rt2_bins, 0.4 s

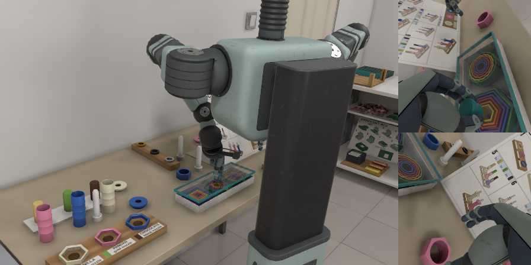R 308 -300 91, 1 1 -100, 86 51 1, 72, tips 13 -3 104, 20 81 105, 5 82 105, -9 33 55. L 271 -34 66, -2 -1 -100, -71 70 0, 17, tips 13 -21 104, 20 -50 105, 6 -51 105, -8 -36 47. Base. Camera -666 639 681, 78 -49 -38, -51 -86 5

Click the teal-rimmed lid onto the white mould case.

0 128 128 128 128 128 128 26 128 128 128 128 128 128 128 128 128 128 128 128 128 129 128 128 128 128 250 128 128 128 128 128 128 128 128 128 128 128 128 128 128 128
